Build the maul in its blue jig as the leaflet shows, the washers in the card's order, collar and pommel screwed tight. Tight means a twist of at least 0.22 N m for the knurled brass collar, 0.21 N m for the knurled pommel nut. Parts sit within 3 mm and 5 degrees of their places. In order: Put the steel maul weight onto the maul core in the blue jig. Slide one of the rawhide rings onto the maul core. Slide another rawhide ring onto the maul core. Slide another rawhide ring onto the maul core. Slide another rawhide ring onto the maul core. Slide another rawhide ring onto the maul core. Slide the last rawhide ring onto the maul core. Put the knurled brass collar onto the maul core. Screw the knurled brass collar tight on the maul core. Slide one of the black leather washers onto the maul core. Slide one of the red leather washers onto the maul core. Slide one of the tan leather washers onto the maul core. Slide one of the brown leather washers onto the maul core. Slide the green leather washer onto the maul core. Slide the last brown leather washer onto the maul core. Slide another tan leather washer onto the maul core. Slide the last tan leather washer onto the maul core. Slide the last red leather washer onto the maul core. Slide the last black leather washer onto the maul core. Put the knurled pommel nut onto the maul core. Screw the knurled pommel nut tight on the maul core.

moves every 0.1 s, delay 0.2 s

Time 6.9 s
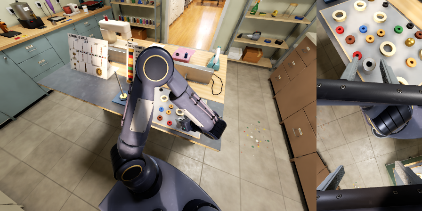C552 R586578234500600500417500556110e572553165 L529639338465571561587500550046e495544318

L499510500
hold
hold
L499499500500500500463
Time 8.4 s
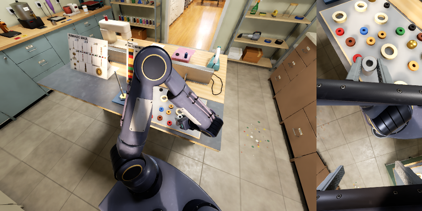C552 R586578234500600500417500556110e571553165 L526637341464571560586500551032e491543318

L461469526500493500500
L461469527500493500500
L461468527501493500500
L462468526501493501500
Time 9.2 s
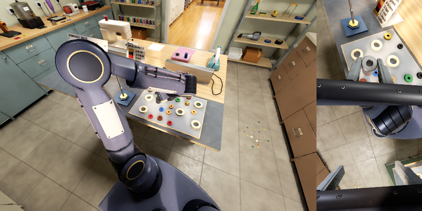C552 R586578234500600500417500556110e572553165 L495611362453571552574500567032e458535305

L461469526501494500500
L462469526501493500500
L461468527500493501500
L461468527500493501500
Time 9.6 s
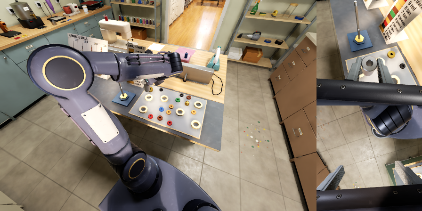C552 R586578234500600500417500556110e572553165 L477597375448571547567500574032e450534298

L460473527501493500500
L460479527501493500500
L465490524501494501500
L473497519501495501500
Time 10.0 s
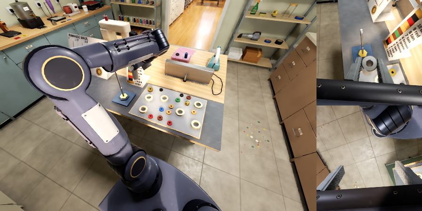C552 R586578234500600500417500556110e572553165 L460586386443571541559500581032e449535298

L485500510
hold
L500498499
hold
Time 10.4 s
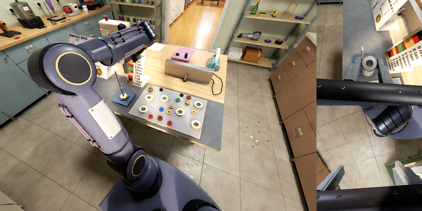C552 R586578234500600500417500556110e572553165 L451585392440571538554500584032e450535300

hold
hold
L501499498
hold
L501498498
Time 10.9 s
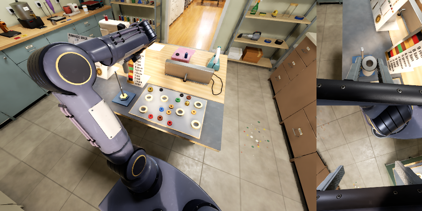C552 R586578234500600500417500556110e572553165 L451585392441571538554500584032e450535300

hold
hold
hold
L490499502
L478499505
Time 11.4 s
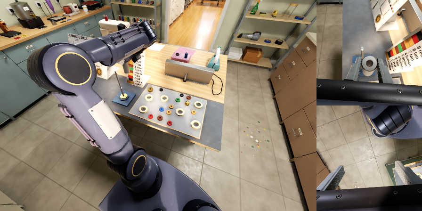C552 R586578234500600500417500556110e572553165 L451585392441571538554500584032e450535300

L467499508
L463499509
L466500508
L473500506
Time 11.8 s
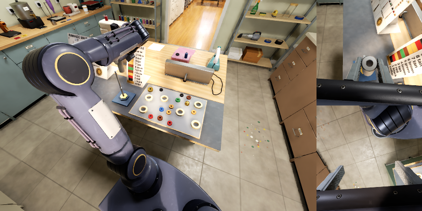C552 R586578234500600500417500556110e572553165 L441585395441571538554500584032e449535300

L484502503
L494506500
L500513499
L501520499
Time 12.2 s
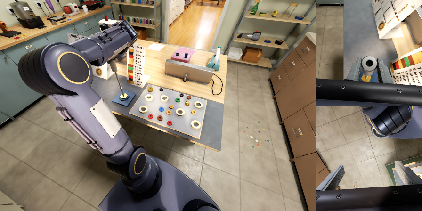C552 R586578234500600500417500556110e572553165 L432586397441571538554500584032e449535299

L501532499
L501543499
L500551499
L500549498
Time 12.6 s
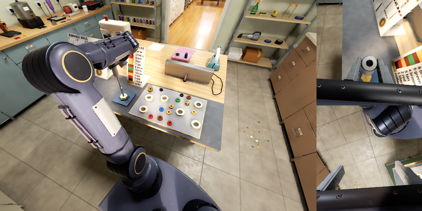C552 R586578234500600500417500556110e572553165 L432597397440570539554500584032e449535301

L501542498
L501533498
L500529499
L500530499
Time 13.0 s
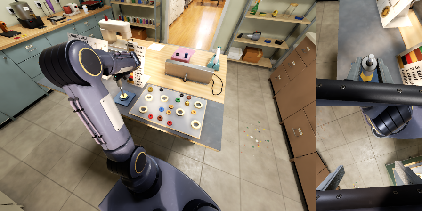C552 R586578234500600500417500556110e572553165 L432618397440570539554500584032e452537309

L500537499
L500541499e504512524
L500536498
L500525499500500500515
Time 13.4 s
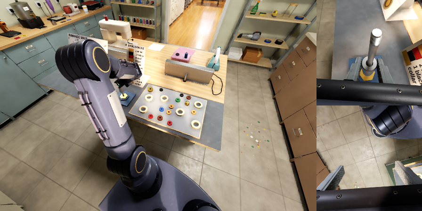C552 R586578234500600500417500556110e572553165 L432631397441571539554500584032e454539314

L500511499
hold
hold
hold
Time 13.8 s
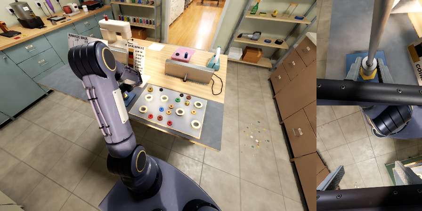C552 R586578234500600500417500556110e572553165 L432640397440570539554500584032e455543321

hold
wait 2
L508498493
L519498488500500500503
L533499487500502500500
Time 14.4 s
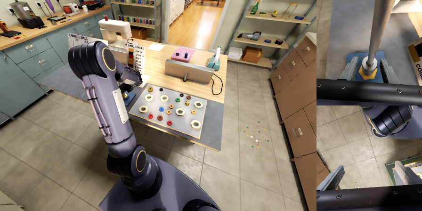C552 R586578234500600500417500556110e572553165 L432640397440571538554500584047e455543321

L542502490500504500509
L547506494500505500500
L549508497500506500505
L549510499499506500500
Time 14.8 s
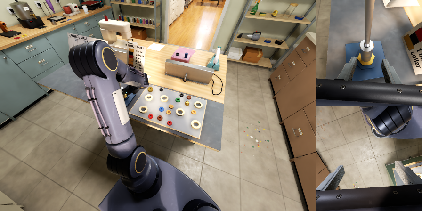C552 R586578234500600500417500556110e572553165 L444640393442571540557500582056e457542320

L549509499500507500505
L549509500500507500500
L547508499500507499503
L539507500500505499500
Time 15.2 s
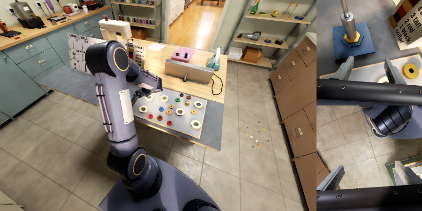C552 R586578234500600500417500556110e572553165 L464644393445571545564500577066e465544325

L529505499500504500500
L516503499
hold
hold
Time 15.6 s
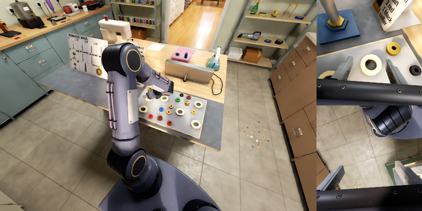C552 R586578234500600500417500556110e572553165 L481647393449571549570500572069e472547329

hold
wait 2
L498499500
hold
hold
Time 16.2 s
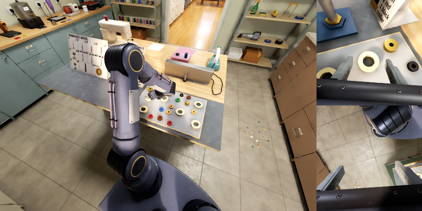C552 R586578234500600500417500556110e572553165 L482648393449571549570500571069e473547330

hold
L496505503
L493511506
L491516508500500499500
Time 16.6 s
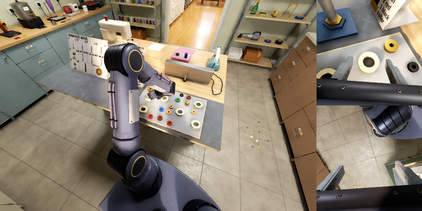C552 R586578234500600500417500556110e572553165 L482648393449571549570500571069e473547330

L491518507500500499495
L494519504
L497516502
L499509500
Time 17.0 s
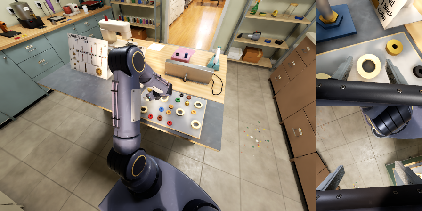C552 R586578234500600500417500556110e572553165 L479655396450571549570500571069e474550333

hold
hold
L500499499501501500460
L500499499501501500460
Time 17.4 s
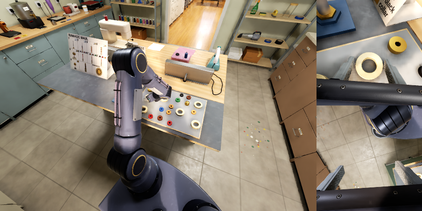C552 R586578234500600500417500556110e572553165 L478658397450571549570500571064e475553336

L499499499500500500490
L499500500500500500490
L499500500500500500490
hold
